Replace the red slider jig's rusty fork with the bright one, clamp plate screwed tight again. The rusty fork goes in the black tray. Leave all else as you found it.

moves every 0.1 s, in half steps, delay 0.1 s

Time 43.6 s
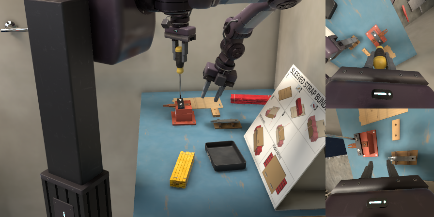C524 R541651615468592520594533501040e579543541 L516620636500600501433499574029e453506636

L497498499500616500500e504504500
L496498498500618500500e505502497
L496498498500616500500e503502498
L496498498500616500500e503504501
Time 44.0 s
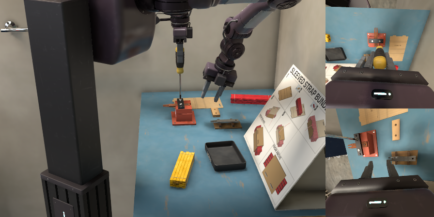C524 R541651615468592520594533501040e579543541 L516620636500600500516500599029e453506636

L497498499500616500500e501510506
L497498499500610500500e497520514
L497500499500596500500e497520514
L496500500500558500500
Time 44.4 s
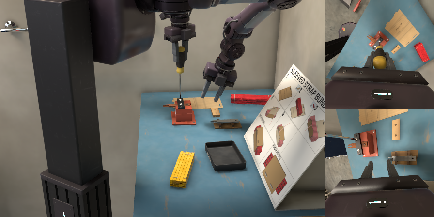C524 R541651615468592520594533501040e579543541 L516620636500600500586500551029e452507637

L496498498500520500500
hold
hold
L496500500
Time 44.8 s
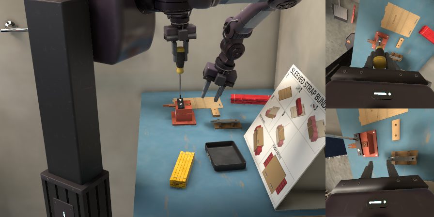C524 R541651615468592520594533501040e579543541 L516621636500600500596500527029e452508638

L496502500
L496508500
L496510498500494500500
L496506498500458500500
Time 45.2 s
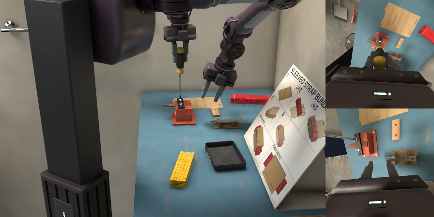C524 R541651615468592520594533501040e579543541 L516622636500600500596500527029e452509638

L497502499500416500500
L496502500499394498500
L496502500499386498500
L496502500499384498500
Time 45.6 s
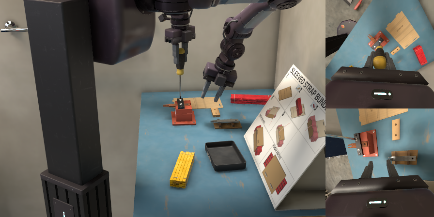C524 R541651615468592520594533501040e579543541 L516622635500600501569500573029e451513641

L496502500499382498500
L496502500500382500500
L496502500500382500500
L496502500500382500500
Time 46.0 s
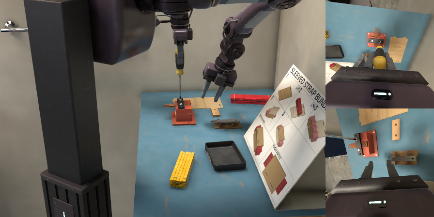C524 R541651615468592520594533501040e579543541 L516622636500600500487500599029e449521645

L496502500499382498500e495524508
L496502500499382498500e501510502
L495502499500382500500e506506499
L496502498500382500500e506508499
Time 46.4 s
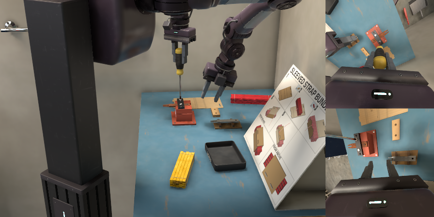C524 R541651615468592520594533501040e579543541 L516622636500600500414500551029e447526647

L496502498500384500500e503500498
L497502499500384500500e502502499
L497502499500382500500e506506499
L496502498500382500500e501510502
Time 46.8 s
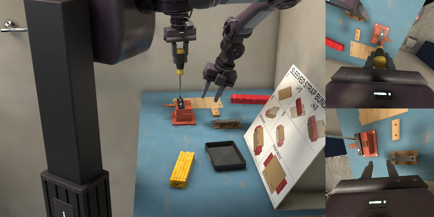C524 R541651615468592520594533501040e579543541 L516622636500600500406500465029e447526647

L495502499499384498500e498504501
L496502500499384498500e502502499
L497502499500384500500e504506500
L497502499500388500500e506506499
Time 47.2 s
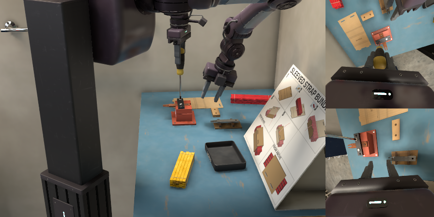C524 R541651615468592520594533501040e579543541 L516622636500600500469500405029e447526647

L497502499500400500500e502500499
L497502499500440500500
L496502498500480500500
hold
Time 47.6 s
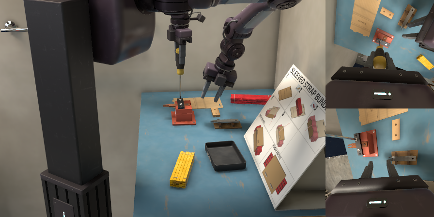C524 R541651615468592520594533501040e579543541 L516622636499600500537500407029e448526647

L496502500
L496500500499502498500
L495494499500508500500
L496486498500518500500
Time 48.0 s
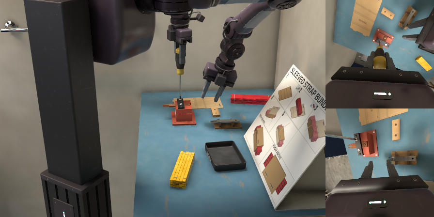C524 R541651615468592520594533501040e579543541 L516622636500600499538500407029e447527648

L496486498500546500500
L497492499500574500500
L497498499500596500500e507472489
L497498499502610499500
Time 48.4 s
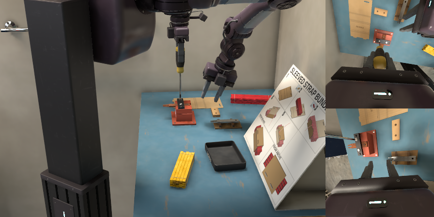C524 R541651615468592520594533501040e579543541 L516620636499600500504500400029e447524647

L497498499502616499500
L496498498500616500500e511470484
L496498500500616500500
L496498500500616500500e513466478
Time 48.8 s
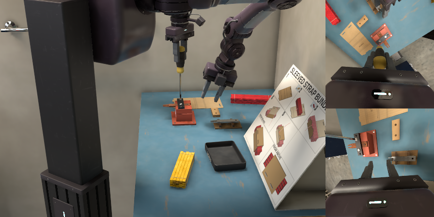C524 R541651615468592520594533501040e579543541 L516620635499600500426500433029e449516644

L497498499500616500500
L497498499500616500500
L496498498500614500500
L497498499499614498500
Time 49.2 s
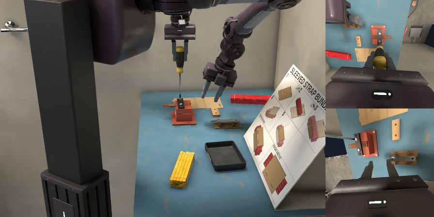C524 R541651615468592520594533501040e579543541 L516620636499600500401499516029e452509639

L496498500499616498500e508486486
L496498500502616499500e504498495
L497498499500616500500e503506501
L497498499500616500500e504504500
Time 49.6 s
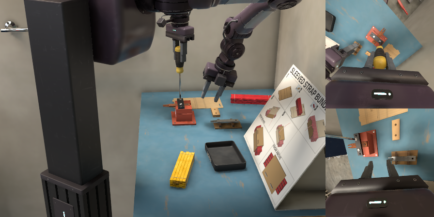C524 R541651615468592520594533501040e579543541 L516620636500600500451500587029e453505636

L497498499500616500500e503504501
L496498498500616500500e503500498
L496498498500616500500e503500498
L496498498500616500500e501510506
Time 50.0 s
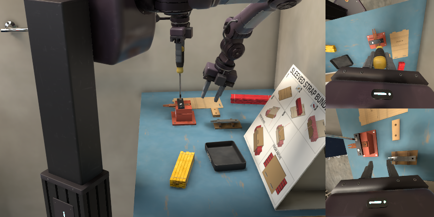C524 R541651615468592520594533501040e579543541 L516620636500600500537500593029e453505636

L497500499500610500500e494524517
L496500500500598500500e497516511
L496498500500558500500
L497496499500520500500
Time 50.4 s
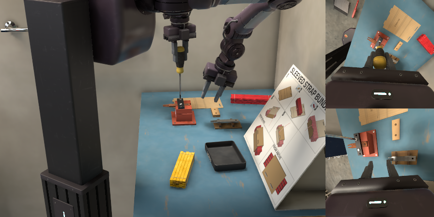C524 R541651615468592520594533501040e579543541 L516620636500600500594500535029e452508638

hold
hold
L497502499
L497506499
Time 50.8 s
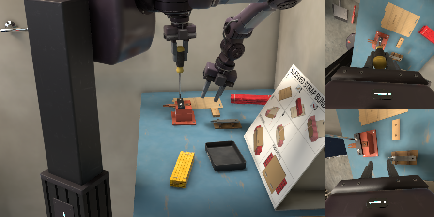C524 R541651615468592520594533501040e579543541 L516620636500600500596500526029e452507637

L497510499e504516507
L497510499500492500500e499526514
L496506498500456500500e494536522
L496504498499418498500
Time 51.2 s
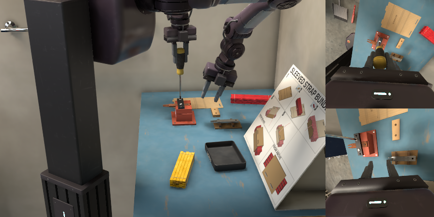C524 R541651615468592520594533501040e579543541 L516622636500600500596500529029e452510639

L496504500499396498500
L496504500499386498500
L496504500499382498500
L497504499499382498500
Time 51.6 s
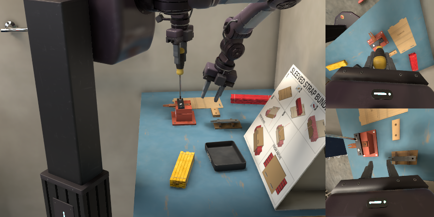C524 R541651615468592520594533501040e579543541 L516622636500600500551500586029e450517644

L497504499500382500500e498526508
L497504499500382500500
L495504499500382500500
L496504500499382498500e494530510
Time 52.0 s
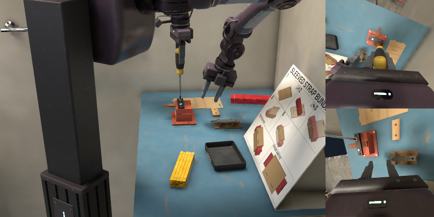C524 R541651615468592520594533501040e579543541 L516622636499600500465499594029e448523646

L496504500499382498500e500518504
L496504498500382500500e502502499
L496504498500382500500e503500498
L496504498500382500500e504508500
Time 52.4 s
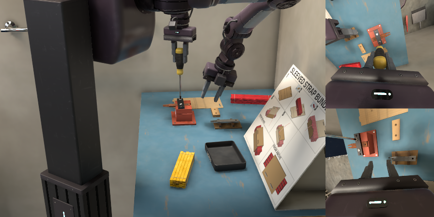C524 R541651615468592520594533501040e579543541 L516622636500600500405500530029e447526647

L496504498500384500500e502500499
L496504498500384500500e500504500
L496504498500382500500e506508499
L497504499500382500500e503508501
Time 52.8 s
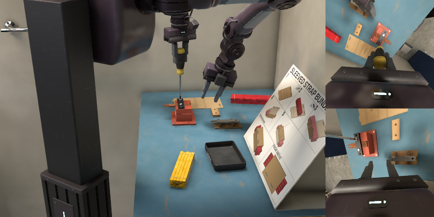C524 R541651615468592520594533501040e579543541 L516622636500600500417500445029e447526647

L497504499500382500500e500502500
L497504499499384498500e502500499
L496504498500388500500e503506501
L496504498500400500500e501508502
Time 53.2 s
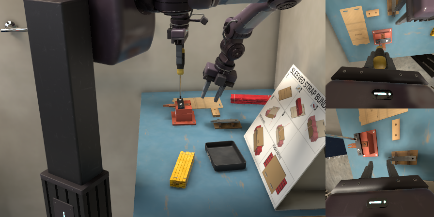C524 R541651615468592520594533501040e579543541 L516622636500600500491500400029e447526647

L497504499500440500500
hold
hold
L495504499
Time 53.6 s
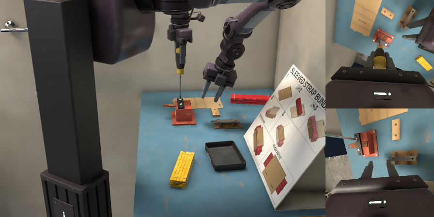C524 R541651615468592520594533501040e579543541 L516622636499600500537500407029e448527647

hold
L496502500
L497494499500506500500
L496488498500518500500
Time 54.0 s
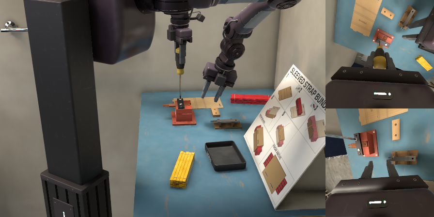C524 R541651615468592520594533501040e579543541 L516622636500600500537500407029e447527648

L496488498500546500500e503480493
L496494498500574500500e506472490
L496496498500596500500
L497498499500610500500
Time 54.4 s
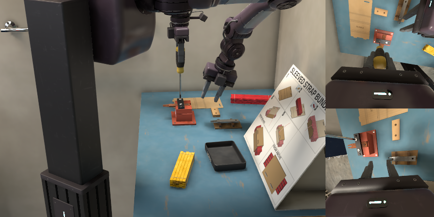C524 R541651615468592520594533501040e579543541 L516620636499600500504500400029e448523646

L496498500501614497500e510468485
L496498500501614497500
L496498498500616500500
L496498498500616500500
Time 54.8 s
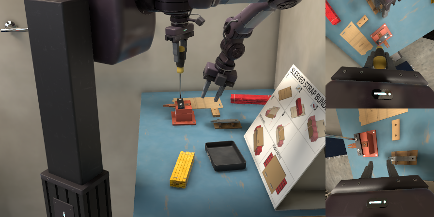C524 R541651615468592520594533501040e579543541 L516620636500600500426500432029e449516643

L497498499500616500500e514470477
L497498499500616500500
L496498500502616499500
L496498500502616499500
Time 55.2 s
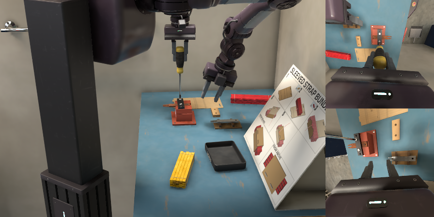C524 R541651615468592520594533501040e579543541 L516620636499600500401499516029e452509639

L497498499500616500500e508492490
L497498499500616500500e505500497
L497500499500616500500e503502498
L497498499500616500500e501506502
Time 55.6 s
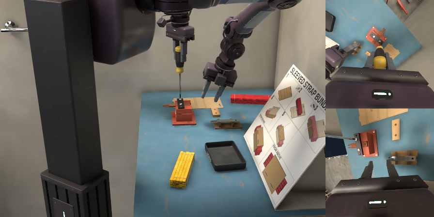C524 R541651615468592520594533501040e579543541 L516620636500600501451499587029e453506636

L497498499500616500500e503504501
L497498499500616500500e504502500
L496498498500616500500e503502498
L495498499500616500500e502508503
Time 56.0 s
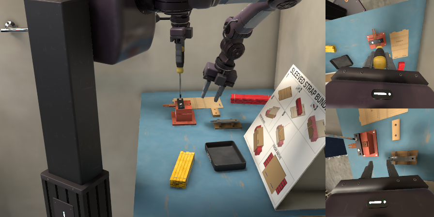C524 R541651615468592520594533501040e579543541 L516620636500600500537500593029e453505636

L496498500500610500500e497520514
L497498499500596500500e496522516
L496500498500558500500
L497498499500520500500
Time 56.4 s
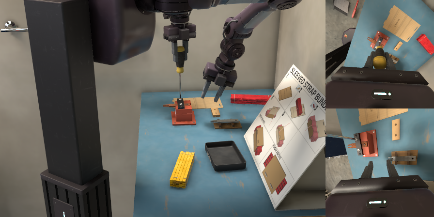C524 R541651615468592520594533501040e579543541 L516620636500600500594500535029e452508638

hold
hold
L496500498
L496502498
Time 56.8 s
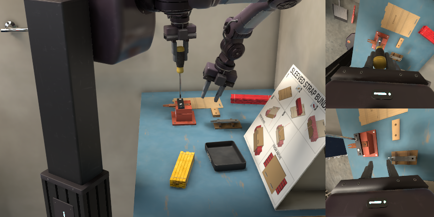C524 R541651615468592520594533501040e579543541 L516620636500600500596500527029e452508638

L495508499
L496510500500496500500
L497506499500472500500
L497504499500442500500
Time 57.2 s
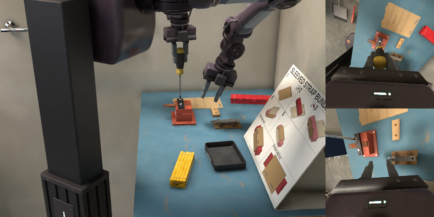C524 R541651615468592520594533501040e579543541 L516622636500600500596500528029e452509638

L497504499500412500500
L496504500499392498500
L496504500499386498500
L496504500499384498500
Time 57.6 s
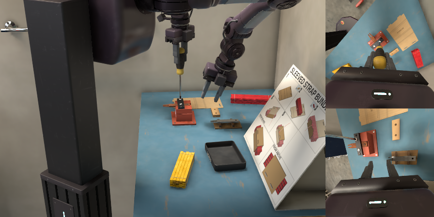C524 R541651615468592520594533501040e579543541 L516622635500600501562500578029e451514642

L496504500499384498500
L496504500499384498500
L495504499500384500500
L495504499500384500500
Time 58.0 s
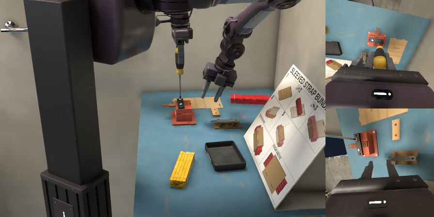C524 R541651615468592520594533501040e579543541 L516622636500600500479500598029e448522646

L496504500499382498500e499522505
L496504500499382498500e504510500
L496504498500384500500e503500498
L496504498500384500500e506508499
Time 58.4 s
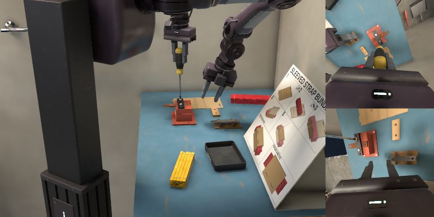C524 R541651615468592520594533501040e579543541 L516622636500600500411500545029e447526647

L497504499500384500500e506506499
L496504500497388499500e504508500
L496504500499404498500e502500499
L495504499500426500500
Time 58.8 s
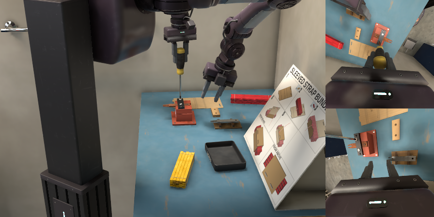C524 R541651615468592520594533501040e579543541 L516621636500600500408500460029e447526647

L496504498500458500500
hold
L496504500500496500500
hold
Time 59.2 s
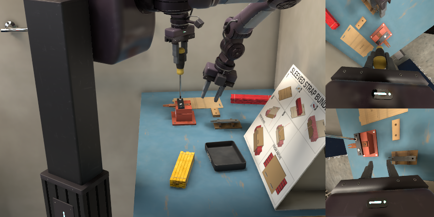C524 R541651615468592520594533501040e579543541 L516621636500600500428500431029e447527647

hold
L496492498500504500500
L496482498500512500500
L497484495500530500500e503480493
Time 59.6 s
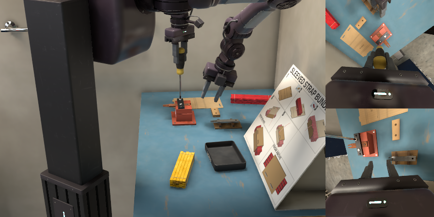C524 R541651615468592520594533501040e579543541 L516621636500600500427500431029e447526647

L497492490500554500500e507480491
L496496486500582500500e510480489
L498498485500604500500e511472487
L498500485500612500500e512474486
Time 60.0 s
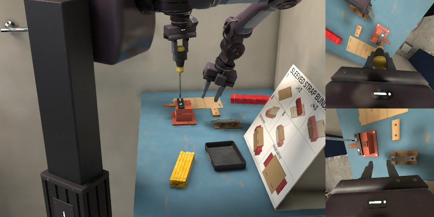C524 R541651615468592520594533501040e579543541 L516619634499600500406499467029e448522646

L496498486500614500500e511472484
L495498484500614500500e512470481
L497498483499614498500e514470480
L497498483499614498500e513470478
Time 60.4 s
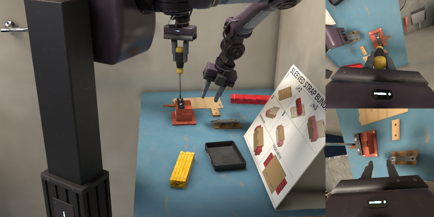C524 R541651615468592520594533501040e579543541 L516619631499600500414499551029e450515642

L497498483500614500500
L497498483500616500500
L498498485500616500500
L497498490499614498500
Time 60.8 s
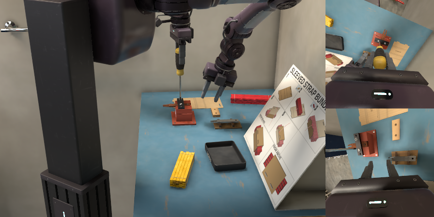C524 R541651615468592520594533501040e579543541 L516619627500600500486500599029e453508637

L497498495499614498500
L496498498500614500500e512484481
L496498498500612500500e508498493
L499504498500594500500e503512505
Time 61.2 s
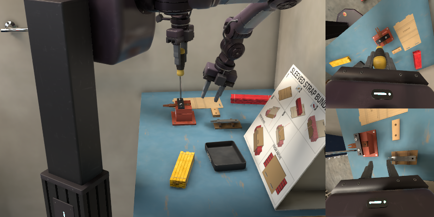C524 R541651615468592520594533501040e579543541 L516619626500600500568500574029e455502632

L497510499500572500500e505518509
L497508499500540500500
L497502499500512500500
hold
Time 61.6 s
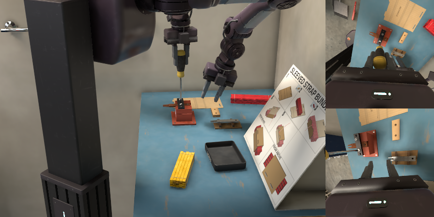C524 R541651615468592520594533501040e579543541 L516621626500600500596500527029e456504633

hold
hold
L496500500
L497504502
L497508502
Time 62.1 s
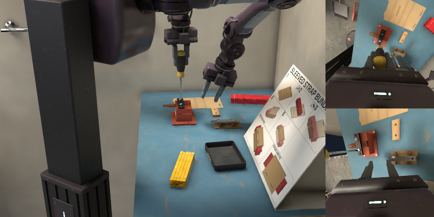C524 R541651615468592520594533501040e579543541 L516621626500600500596500527029e456504633

L497510499501494497500e499522514
L496506498502458499500e493536527
L496506500500418500500
L497506502499394498500
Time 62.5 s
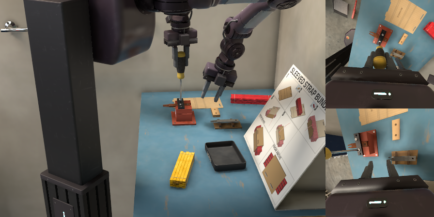C524 R541651615468592520594533501040e579543541 L516622625500600501592500540029e455508635

L497506502499384498500
L496506500500382500500
L496506500500382500500
L496504500500382500500
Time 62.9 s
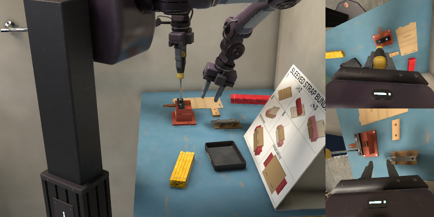C524 R541651615468592520594533501040e579543541 L516622626500600500531500595029e452516641

L496502500500384500500e495530512
L496502500502384499500e498524508
L495502499502382499500e500524507
L496502500500382500500
